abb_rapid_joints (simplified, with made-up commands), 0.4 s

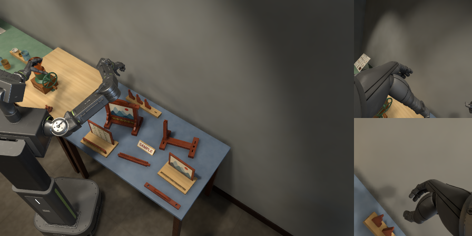R joints 119 49 -131 86 61 -59 69, 641 -388 1088, 6 -24 -97, 91 -38 15, 31, tips 13 18 104, 20 61 105, 5 61 105, -8 34 56, -18 32 50. L joints 137 35 -106 142 -137 77 -12, 440 2 1289, 56 -68 -47, -83 -50 -26, 81, tips 13 10 103, 18 -89 104, 3 -89 105, -11 -90 102, -24 -88 86. Torso joints 772. Base. Camera -744 -830 2523, 59 2 -81, 9 -100 4
T_ROB_R: MoveAbsJ [118.9,48.8,-131.1,86.3,61.0,-59.1,68.6], v10, fine, tool0;
T_ROB_R: g_MoveTo 31.2;
T_ROB_R: Set_thumb [13.1,17.7,104.1];
T_ROB_R: Set_index [20.2,61.4,105.0];
T_ROB_R: Set_middle [5.5,61.4,104.9];
T_ROB_R: Set_ring [-8.2,33.6,55.6];
T_ROB_R: Set_little [-18.2,32.4,50.3];
T_ROB_L: MoveAbsJ [136.9,34.6,-106.2,141.9,-136.8,77.3,-11.8], v10, fine, tool0;
T_ROB_L: g_MoveTo 80.6;
T_ROB_L: Set_thumb [12.7,10.3,103.3];
T_ROB_L: Set_index [17.7,-89.0,104.3];
T_ROB_L: Set_middle [3.3,-89.5,105.3];
T_ROB_L: Set_ring [-10.5,-90.1,102.1];
T_ROB_L: Set_little [-23.6,-87.9,85.7];
Set_torso [771.7];
Set_base [0.0,0.0,0.0];

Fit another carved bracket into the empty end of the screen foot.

T_ROB_R: MoveAbsJ [119.9,45.8,-132.4,83.3,69.3,-73.5,62.0], v150, fine, tool0;
T_ROB_R: g_MoveTo 31.7;
T_ROB_R: Set_thumb [13.2,17.8,104.1];
T_ROB_R: Set_index [20.1,62.4,104.5];
T_ROB_R: Set_middle [5.5,61.8,104.5];
T_ROB_R: Set_little [-17.8,32.5,49.5];
T_ROB_L: MoveAbsJ [136.9,34.6,-106.2,141.9,-136.7,77.2,-11.9], v10, fine, tool0;
Set_base [-0.1,-0.1,0.0];
